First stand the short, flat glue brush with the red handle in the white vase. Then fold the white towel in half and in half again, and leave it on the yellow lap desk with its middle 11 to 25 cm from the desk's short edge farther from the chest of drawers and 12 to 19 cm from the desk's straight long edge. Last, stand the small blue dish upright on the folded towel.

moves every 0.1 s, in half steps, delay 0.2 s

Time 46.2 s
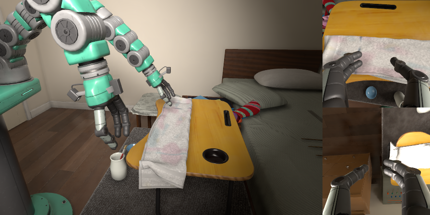C522 R473559352522598496518500598034t500474645i512525646m488525647e408454365 L510580466558581501488510401065t500541645i512460646m488460647e421483473

R481474473 L493498438501506486500
R487484482 L495502460501504492500
R492492491 L499502482499502496500
R497498496
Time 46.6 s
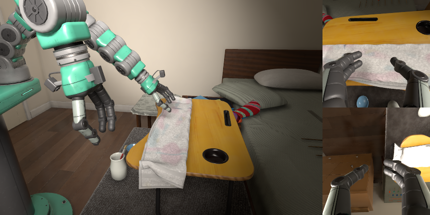C522 R468551344522598496518500598034t500474645i512525646m488525647e401449359 L508578448569572500485515402065t500541645i512460646m488460647e411490460

L500500498
hold
hold
hold
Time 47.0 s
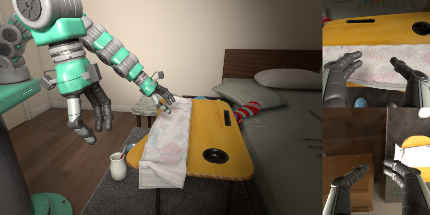C522 R467551342521598496518500598034t500474645i512525646m488525647e400449359 L508578446570571499484515402065t500541645i512460646m488460647e410491459

L500508500
L500518500
L502534502e509526506
L503546504e514534510
L503554504500502500500e513542514
